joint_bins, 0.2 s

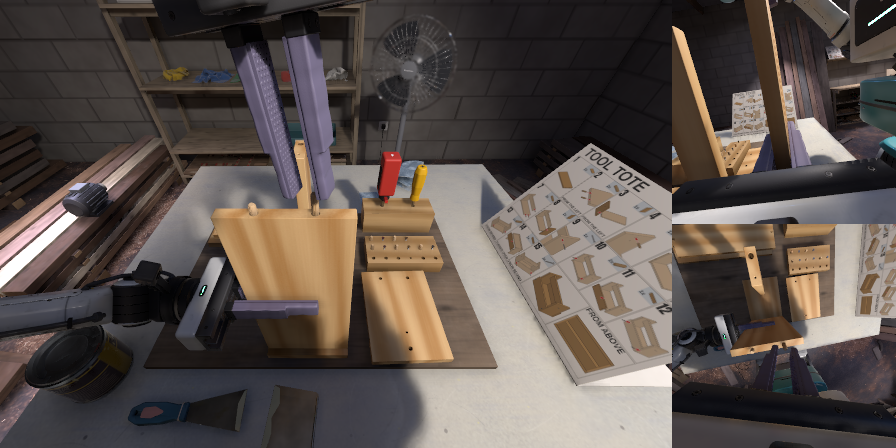R joints 132 -1 -93 70 -45 109 91, 351 27 397, -10 -14 -99, -28 -95 16, 22. L joints 75 63 -111 115 14 41 46, 353 37 189, 0 -100 1, -100 0 0, 15. Torso joints 314. Base. Head 0 43. Camera 153 0 528, 73 0 -68, 0 -100 0

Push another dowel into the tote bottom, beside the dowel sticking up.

143 111 108 119 135 127 83 44 128 128 128 127 128 128 128 0 129 128 128 128 128 128
